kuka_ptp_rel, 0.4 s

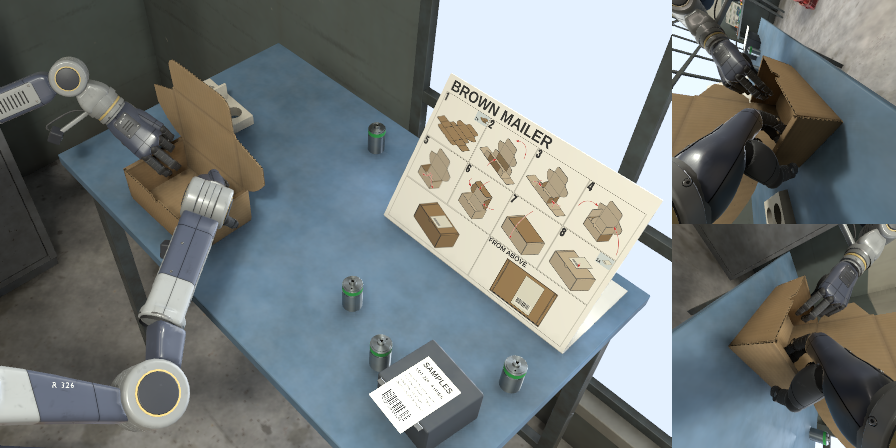R joints 21 66 -61 65 -106 61 110, 652 -37 853, 50 0 -87, 0 100 0, 39, tips 15 22 124, 24 77 125, 6 74 125, -10 41 60, -22 41 54. L joints 37 68 -64 65 87 -65 -84, 651 159 855, 50 -1 -87, 1 100 0, 34, tips 15 -20 124, 27 -69 125, 6 -70 125, -10 -42 59, -22 -41 53. Torso joints 474. Base. Camera 185 -862 1864, 45 49 -75, 74 -67 0

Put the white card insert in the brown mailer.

R: PTP_REL {A1 1.55, A2 3.83, A3 1.11, A4 4.70, A5 0.89, A6 4.44, A7 4.83}
R: GRIP(41.9)
R: SET_thumb({thumb_x 0.0, thumb_y 2.8, thumb_z 1.2})
R: SET_index({index_x 0.0, index_y -2.9, index_z 0.5})
R: SET_ring({ring_x 0.1, ring_y -0.1, ring_z 1.5})
R: SET_little({little_x -0.1, little_y -0.4, little_z 2.6})
L: PTP_REL {A1 1.38, A2 3.32, A3 2.11, A4 4.30, A5 0.26, A6 -3.90, A7 5.07}
L: GRIP(42.1)
L: SET_thumb({thumb_x 0.0, thumb_y -1.7, thumb_z 0.3})
L: SET_index({index_x -2.5, index_y -0.7, index_z 0.1})
L: SET_ring({ring_x 0.1, ring_y 0.7, ring_z 3.4})
L: SET_little({little_x -0.1, little_y 0.6, little_z 3.2})
